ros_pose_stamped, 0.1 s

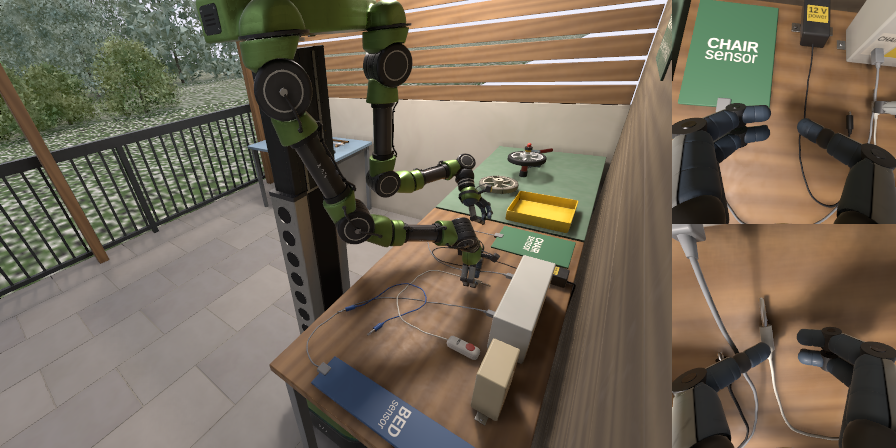R 433 188 819, 18 -1 -98, -2 -100 0, 26, tips 0 -22 129, 12 21 131, -12 21 131. L 390 418 926, 59 -1 -81, -2 -100 0, 26, tips 0 22 129, 12 -21 131, -12 -21 130. Base. Camera 634 -726 1574, -57 65 -50, 78 61 -9
right_pose: {position: {x: 0.4334, y: 0.1881, z: 0.8188}, orientation: {x: 0.996, y: -0.011, z: 0.091, w: 0.003}}
right_gripper: {position: 0.0260}
right_thumb: {thumb_x: 0.0000, thumb_y: -0.0221, thumb_z: 0.1293}
right_index: {index_x: 0.0115, index_y: 0.0209, index_z: 0.1309}
right_middle: {middle_x: -0.0115, middle_y: 0.0212, middle_z: 0.1307}
left_pose: {position: {x: 0.3899, y: 0.4178, z: 0.9265}, orientation: {x: 0.950, y: -0.010, z: 0.312, w: 0.003}}
left_gripper: {position: 0.0259}
left_thumb: {thumb_x: 0.0000, thumb_y: 0.0219, thumb_z: 0.1295}
left_index: {index_x: 0.0115, index_y: -0.0211, index_z: 0.1305}
left_middle: {middle_x: -0.0115, middle_y: -0.0211, middle_z: 0.1303}
base: {forward: 0.0000, left: 0.0000, turn_left: 0.000}

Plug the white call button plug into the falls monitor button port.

right_pose: {position: {x: 0.4333, y: 0.1882, z: 0.8178}, orientation: {x: 0.996, y: -0.011, z: 0.089, w: 0.002}}
right_gripper: {position: 0.0262}
right_thumb: {thumb_x: 0.0000, thumb_y: -0.0218, thumb_z: 0.1288}
right_index: {index_x: 0.0115, index_y: 0.0208, index_z: 0.1310}
right_middle: {middle_x: -0.0115, middle_y: 0.0217, middle_z: 0.1310}
left_pose: {position: {x: 0.3898, y: 0.4176, z: 0.9266}, orientation: {x: 0.950, y: -0.010, z: 0.312, w: 0.003}}
left_gripper: {position: 0.0263}
left_thumb: {thumb_x: 0.0000, thumb_y: 0.0216, thumb_z: 0.1293}
left_index: {index_x: 0.0115, index_y: -0.0216, index_z: 0.1304}
left_middle: {middle_x: -0.0115, middle_y: -0.0216, middle_z: 0.1301}
